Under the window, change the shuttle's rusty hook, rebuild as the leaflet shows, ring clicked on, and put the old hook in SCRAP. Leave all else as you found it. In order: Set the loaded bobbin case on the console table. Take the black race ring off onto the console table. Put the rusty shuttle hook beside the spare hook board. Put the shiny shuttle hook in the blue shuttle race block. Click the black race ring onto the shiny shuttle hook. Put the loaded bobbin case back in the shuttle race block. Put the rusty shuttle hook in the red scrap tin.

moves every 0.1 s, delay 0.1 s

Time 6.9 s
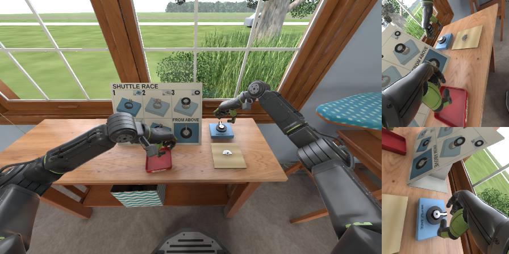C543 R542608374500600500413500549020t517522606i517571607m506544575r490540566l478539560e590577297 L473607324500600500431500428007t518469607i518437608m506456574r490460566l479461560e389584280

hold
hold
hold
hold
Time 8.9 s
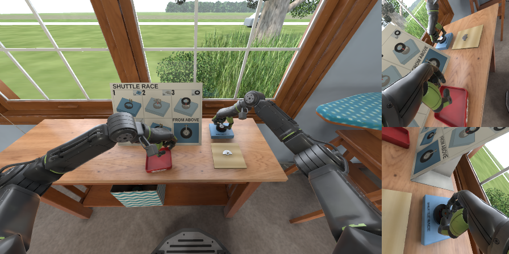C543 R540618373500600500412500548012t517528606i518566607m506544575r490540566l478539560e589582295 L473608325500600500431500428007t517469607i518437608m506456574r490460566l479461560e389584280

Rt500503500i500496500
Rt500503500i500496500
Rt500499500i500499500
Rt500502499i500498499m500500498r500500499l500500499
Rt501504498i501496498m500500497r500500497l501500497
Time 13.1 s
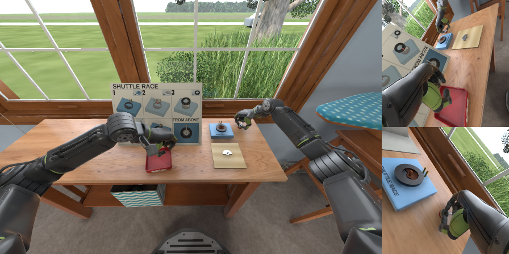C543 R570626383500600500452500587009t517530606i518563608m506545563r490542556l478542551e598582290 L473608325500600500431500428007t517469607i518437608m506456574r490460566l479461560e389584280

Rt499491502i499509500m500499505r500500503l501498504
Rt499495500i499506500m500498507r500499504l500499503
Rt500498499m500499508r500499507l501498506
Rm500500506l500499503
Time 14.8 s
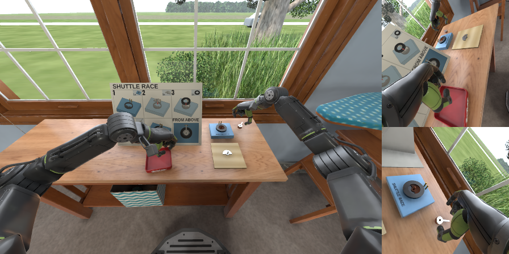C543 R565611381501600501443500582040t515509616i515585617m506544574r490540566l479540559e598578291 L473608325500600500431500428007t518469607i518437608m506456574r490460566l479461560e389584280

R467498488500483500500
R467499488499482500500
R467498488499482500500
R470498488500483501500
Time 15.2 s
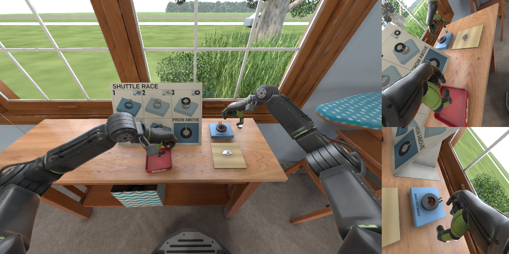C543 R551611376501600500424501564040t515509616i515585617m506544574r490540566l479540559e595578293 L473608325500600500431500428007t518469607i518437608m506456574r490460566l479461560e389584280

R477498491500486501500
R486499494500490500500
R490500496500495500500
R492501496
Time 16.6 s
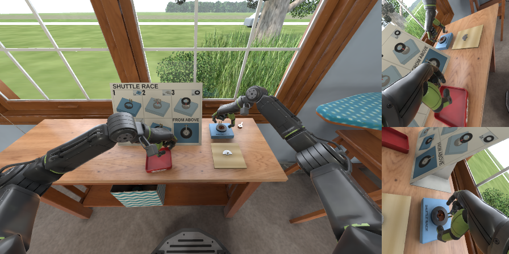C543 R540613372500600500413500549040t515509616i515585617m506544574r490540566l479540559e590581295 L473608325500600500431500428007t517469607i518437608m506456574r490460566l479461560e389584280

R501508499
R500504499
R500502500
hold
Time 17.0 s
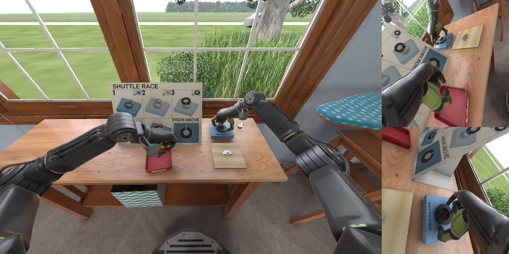C543 R540618372500600500412500548040t515509616i515585617m506544574r490540566l479540559e590582295 L473608325500600500431500428007t518469607i518437608m506456574r490460566l479461560e389584280

hold
Rt500503497i501495493
Rt500505493
Rt500505493i500496493
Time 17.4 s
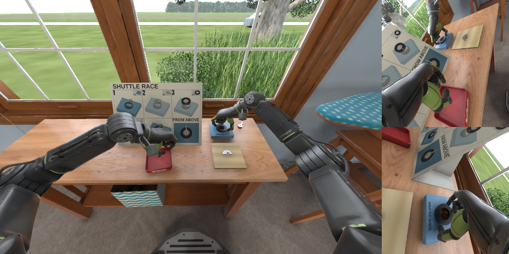C543 R540619372500600500412500548037t515511614i515581613m506544574r490540566l479540559e590582295 L473608325500600500431500428007t518469607i518437608m506456574r490460566l479461560e389584280

Rt501504494i500501501
Rt501504496
Rt501505498
R500499499t500501500i500499500
Rt500509499i501487497m500500498r500500499l500500499
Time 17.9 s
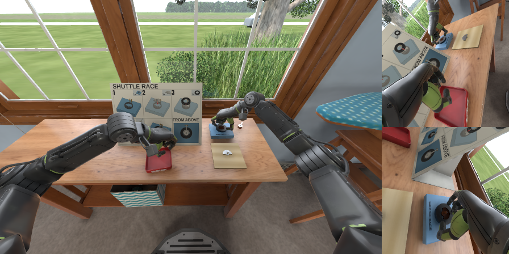C543 R540619372500600500412500548031t516516607i516582613m506544574r490540566l479540559e590582295 L473608325500600500431500428007t518469607i518437608m506456574r490460566l479461560e389584280

Rt501518496i503477493m500500497r500500497l500500497
Rt502526492i504472489m500500497
Ri504474489m500500497r500500497l501500498
Rm500500497r500500497l501501498
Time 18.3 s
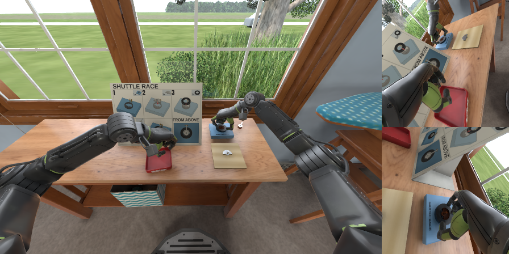C543 R540618372500600500412500548030t516517608i515579612m506544571r490540563l479540556e590582295 L473608325500600500431500428007t517469607i518437608m506456574r490460566l479461560e389584280

Rm500500497l501501498
Rm500500497r500500497l500500498
Rm500500497l500500498
Rm500500497r500501497l500500498
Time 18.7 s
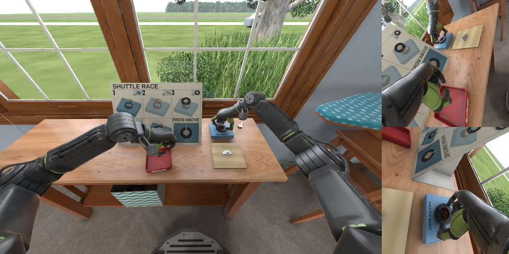C543 R540618372501600500412501548029t517517608i515579612m506544567r490540560l479540554e590582295 L473608325500600500431500428007t518469607i518437608m506456574r490460566l479461560e389584280

R499498499
Rm500501497r500501498l500501498
R499497499
hold
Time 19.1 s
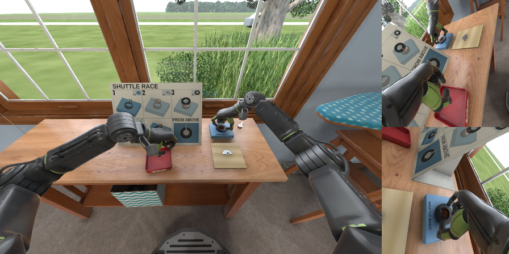C543 R540618372501600500412501548030t517517608i515579612m506544564r490541557l478541551e590582295 L473608325500600500431500428007t517469607i518437608m506456574r490460566l479461560e389584280

Rt501525490r500501499
hold
hold
Ri505473489r499501499
hold
hold
R499496499
hold
hold
R499495499
hold
hold
hold
R499494499
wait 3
R499493499
hold
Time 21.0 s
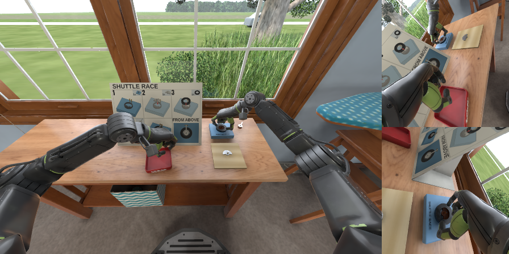C543 R540618372501600500412501548029t517518609i515580612m506545563r490543556l478541551e590582294 L473608325500600500431500428007t518469607i518437608m506456574r490460566l479461560e389584280

Rt500525489
hold
hold
hold
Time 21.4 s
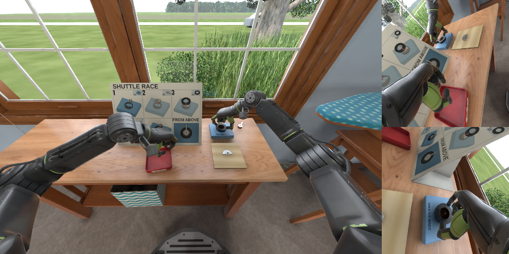C543 R540617372500600500412500548029t516518608i515580612m506545563r490543556l478541551e590582295 L473608325500600500431500428007t518469607i518437608m506456574r490460566l479461560e389584280

hold
hold
R501499500
hold
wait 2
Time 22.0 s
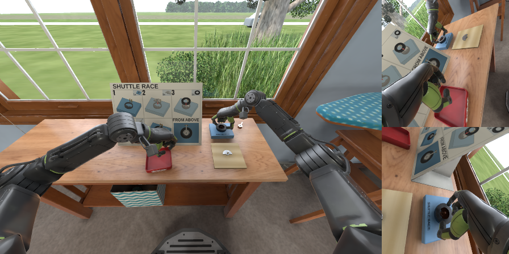C543 R540617372500600500412500548029t516518608i515580612m506545563r490543556l478541551e590581295 L473608325500600500431500428007t517469607i518437608m506456574r490460566l479461560e389584280

R499494499t500520491i504476492r500501500
R500489499t499516493i503481494
R502485498t499513494i503483495
R504483497500501500500t499511495i503485496
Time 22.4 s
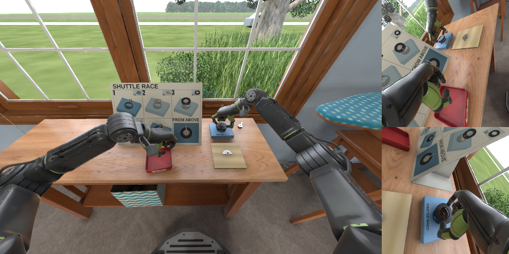C543 R540614372500600500412500548029t516519608i515581613m506545563r490543556l478541551e590581295 L473608325500600500431500428007t518469607i518437608m506456574r490460566l479461560e389584280

R510487494500506500500t499509497i502487497
R517495490500511500500t499508497i501488497
R523499487500514500500t500507498
R526499486500515500500t500507498i501489497
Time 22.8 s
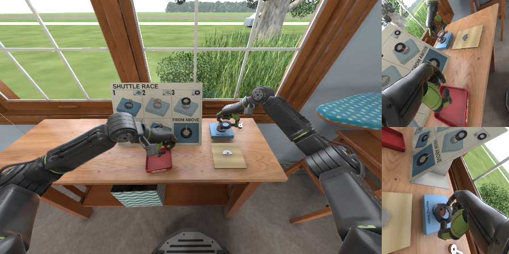C543 R546610369500600500418500558028t514519607i516580613m506545563r490543556l478541551e595580292 L473608325500600500431500428007t518469607i518437608m506456574r490460566l479461560e390584280

R528500485500515500500t500506498
R528501485500515500500i501490498
R527500485500516500500
R527500485500516500500
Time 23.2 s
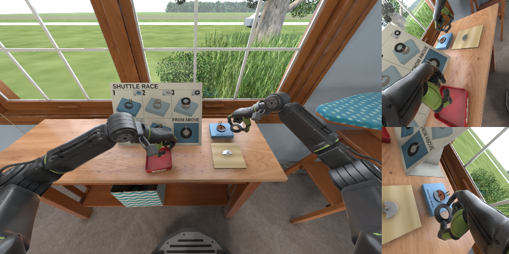C543 R558611363501600500434500575028t515519607i516580613m506545563r490543556l478541551e606581282 L473608325500600500431500428007t518469607i518437608m506456574r490460566l479461560e389584280

R527500485499515500500t501506498e521494477
R526502486500515500500i501491498
R520513489500511500500
R512525492500507500500
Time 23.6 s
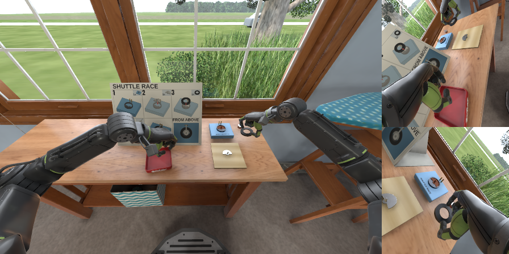C543 R570612357501600500454500589028t515519606i516580613m506545563r490543556l478541551e615579272 L473608325500600500431500428007t518469607i518437608m506456574r490460566l479461560e389584280

R505527496
R501522498
R499514499
R499508499
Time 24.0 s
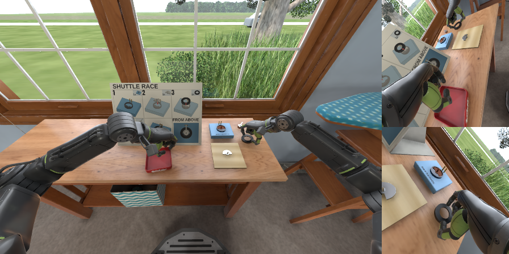C542 R573626362500600500457500590028t516519606i516580613m506545563r490543556l478541551e619585274 L474610331500600500431500427007t517469607i518437608m506456574r490460566l479461560e391586286

R500504500
R500502500
R499501499
Rt500504499i501493498
Rt500501500i500498500
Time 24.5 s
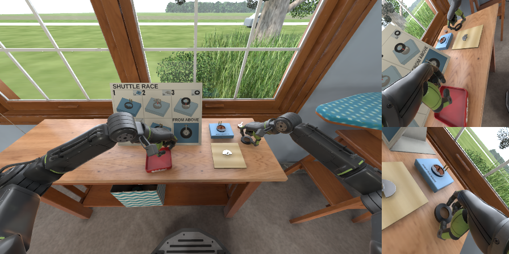C542 R574622361500600500458500591028t516519606i516580613m506545563r490543556l478541551e619580273 L475605331500600500431500428007t518469607i518437608m506456574r490460566l479461560e391581287

Rt500499500i500501502
Rt499497502i500504506
Rt499495505i500506509
R500500499t499492510i500505507m500499505r500498503l500500503
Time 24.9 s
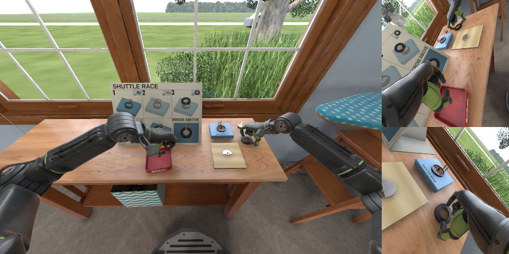C543 R572625356500600500457500590031t515517607i516582615m506545563r490543556l478541551e617583268 L473608325500600500431500428007t518469607i518437608m506456574r490460566l479461560e389584281

Ri499503501m500498507r500499503l500499503
Rt500496504i499505499m500498507r500498506l501498506
Rm500500506r500499504l500499504
Ri500505499m500501504l500500503
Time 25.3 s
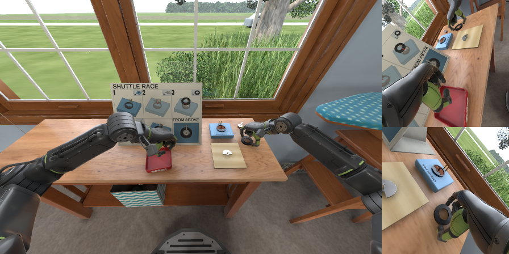C542 R574622361500600501457500591039t514509617i515584620m506543570r490542560l478540555e619580273 L475605331500600500431500428007t518469607i518437608m506456574r490460566l479461560e391581287

Rm500501503r500500502l500500502
Rr500500502
Ri499502500r500500502
Rr500500502l501500501
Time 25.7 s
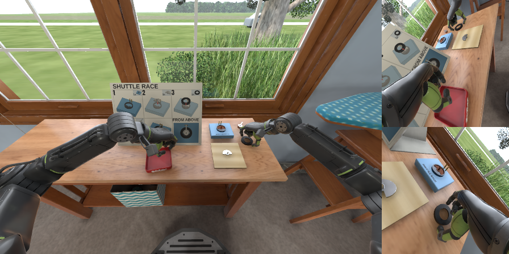C542 R574622361500600500458500591041t515509616i515587619m506544574r490541564l478540558e619580272 L475605331500600500431500428007t518469607i518437608m506456574r490460566l479461560e391581287

R500494500
R500487500i500502501
R499478500i500498499
R498473500t501503497i501492493r500499501
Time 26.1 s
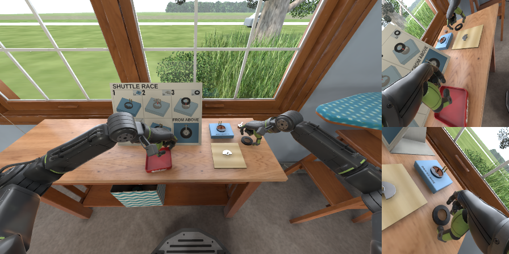C542 R573624362500600500457500590042t515509616i514589619m506544574r490541565l479540559e618585274 L474610331500600500431500427007t517469607i518437608m506456574r490460566l479461560e391586286

R491473503500496500500t502512490i502486489
R483478508500491500500i502488491
R477487512500488500500t501509494i501490496
R474494513500485500500t501507498i501489499
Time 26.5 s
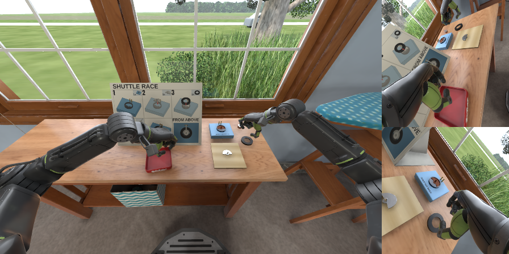C543 R571615363500600500450500586024t516520607i517574608m506544574r490540566l479540559e619583276 L477610329500600500431500428007t518469607i518437608m506456574r490460566l479461560e393586285

R472497514500484500500t501509500i501495500
R471497515500484500500t501507500i501495500
R471497515500484500500t500506500i500496500
R471498514500484500500t499496499i500497499r500500499
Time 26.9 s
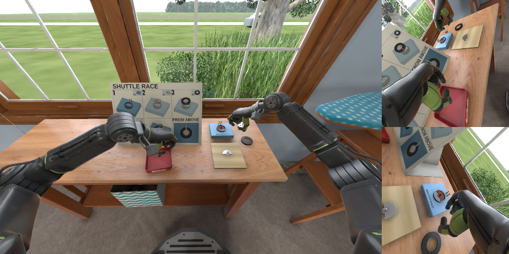C543 R555611365500600499430501571010t517529607i518565608m506544574r490540566l479540559e606581283 L473608325500600500431500428007t517469607i518437608m506456574r490460566l479461560e389584280

R472498513501484500500t500499500i500498500r500501500
R475498513501485500500t500501500
R481498510500488500500t501503500
R486499506500492500500t500501499i500498499
